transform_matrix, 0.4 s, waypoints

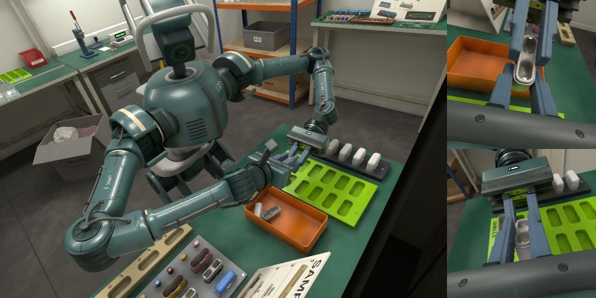R 393 25 151, 2 94 -34, 100 -2 1, 17. L 394 34 116, -1 -95 -32, -100 1 -1, 21. Base. Camera 667 -430 643, -59 50 -63, 73 67 -15
right matrix: -0.004 1.000 0.020 0.393 0.337 -0.017 0.941 0.025 0.942 0.011 -0.337 0.151; gripper: 0.017
left matrix: -0.010 -1.000 -0.010 0.394 -0.315 0.012 -0.949 0.034 0.949 -0.007 -0.315 0.116; gripper: 0.021
base: 0.000 0.000 0.000

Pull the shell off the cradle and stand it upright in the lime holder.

right matrix: 0.006 1.000 0.010 0.394 0.342 -0.012 0.940 0.025 0.940 -0.002 -0.342 0.151; gripper: 0.000
left matrix: -0.013 -1.000 -0.013 0.393 -0.330 0.017 -0.944 0.035 0.944 -0.008 -0.330 0.118; gripper: 0.036
